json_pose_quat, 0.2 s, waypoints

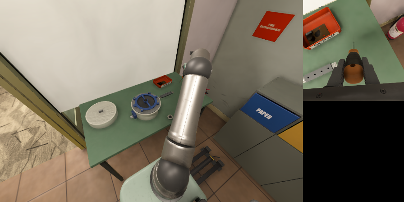R 551 -546 203, 44 -17 -88, -36 -93 0, 31. Base. Camera 1 109 723, 59 -34 -73, -50 -86 0
{"arm": {"position": [0.551, -0.546, 0.203], "rotation": [0.043, 0.954, -0.176, 0.240], "gripper": 0.031}, "base": [0.000, 0.000, 0.000]}

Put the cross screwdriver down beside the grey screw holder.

{"arm": {"position": [0.549, -0.561, 0.182], "rotation": [0.044, 0.953, -0.173, 0.244], "gripper": 0.022}}
